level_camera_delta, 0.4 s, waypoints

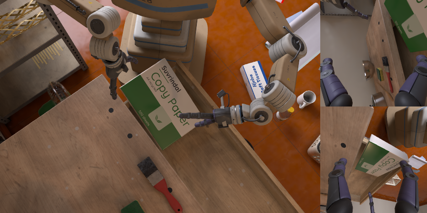R -124 1073 360, 14 99 -8, 48 0 88, 126, tips 0 -75 146, 0 74 146. L 85 1035 200, -94 32 -7, 32 95 4, 126, tips 0 101 127, 0 -102 129. Camera 1323, 0 97 23, 100 0 0

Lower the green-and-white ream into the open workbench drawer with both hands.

R504519520499510500500t500500499i500500500 L498523485506494502500t500500500i500500500
